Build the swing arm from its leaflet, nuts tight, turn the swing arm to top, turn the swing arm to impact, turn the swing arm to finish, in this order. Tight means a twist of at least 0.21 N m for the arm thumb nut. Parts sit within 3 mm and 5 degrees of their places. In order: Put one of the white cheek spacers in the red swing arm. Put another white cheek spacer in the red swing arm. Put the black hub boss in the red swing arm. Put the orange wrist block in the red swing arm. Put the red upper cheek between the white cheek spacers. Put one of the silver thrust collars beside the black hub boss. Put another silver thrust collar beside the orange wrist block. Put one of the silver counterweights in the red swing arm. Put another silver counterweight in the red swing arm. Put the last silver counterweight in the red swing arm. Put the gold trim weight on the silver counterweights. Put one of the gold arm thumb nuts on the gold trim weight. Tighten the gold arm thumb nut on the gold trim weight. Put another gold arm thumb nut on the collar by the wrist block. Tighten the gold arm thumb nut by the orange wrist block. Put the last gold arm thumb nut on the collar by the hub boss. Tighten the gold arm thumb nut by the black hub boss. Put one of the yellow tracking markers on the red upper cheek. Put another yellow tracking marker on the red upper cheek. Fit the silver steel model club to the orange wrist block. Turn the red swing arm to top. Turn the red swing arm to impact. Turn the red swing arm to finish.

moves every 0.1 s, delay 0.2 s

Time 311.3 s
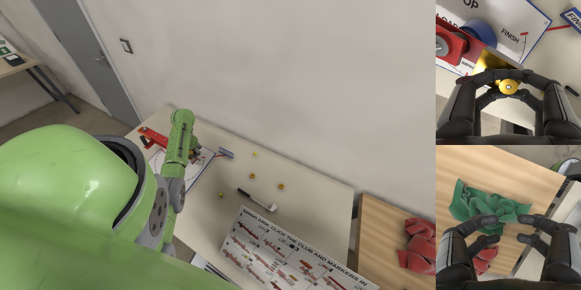C551 R666660197500600500402500521028t518478630i518522630m482522630r482478630e591602213 L466670371499600500599501488000t519505629i518495630m482495630r482506630e466607294

L499499500500555500500i500515491
L500498499500555500500
L500499499499555500500
L499499499499555500500
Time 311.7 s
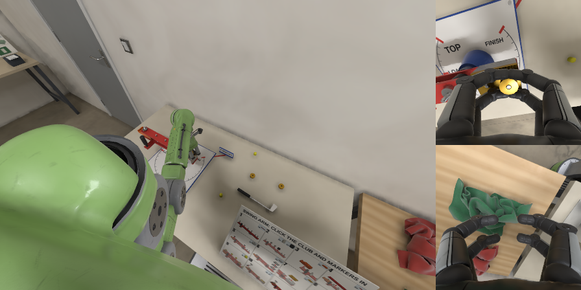C551 R666660197500600500402500521028t518478630i518522630m482522630r482478630e591602213 L466670371500600500562500421000t519505630i518495630m482496630r482506630e466610294

L499499499500547500500
L499499499500534500500
L499499499500524500500
L499499499500519500500
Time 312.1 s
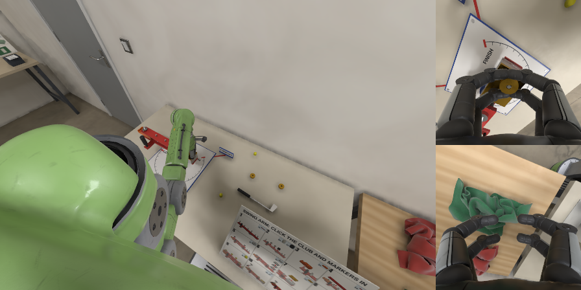C551 R666660196500600500402500521028t518478630i518522630m482522630r482478630e591602212 L466670371500600500487500401000t519504630i518494631m482498630r482507631e466613294

L499499499500519500500
L499499499500519500500
L499499499500519500500
L499499498500519500500
